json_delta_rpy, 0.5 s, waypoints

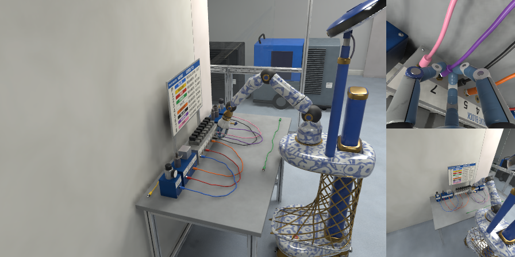R 653 -67 873, 36 0 -93, -14 99 -6, 7, tips 0 -17 147, 9 6 145, -2 6 142. Base. Camera 43 1792 1928, 36 -82 -45, -93 -37 -7

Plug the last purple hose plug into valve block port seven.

{"arm": {"position": {"x": 17.5, "y": 0.5, "z": 3.6}, "rotation": {"roll": -0.1, "pitch": 3.8, "yaw": 0.0}, "grip": 0.22, "thumb": {"thumb_x": 0.0, "thumb_y": 32.5, "thumb_z": -21.8}, "index": {"index_x": -34.5, "index_y": -20.9, "index_z": -32.7}, "middle": {"middle_x": 24.4, "middle_y": -19.9, "middle_z": -25.9}}, "base": {"forward": -0.3, "left": 0.0, "turn_left": 0.0}}
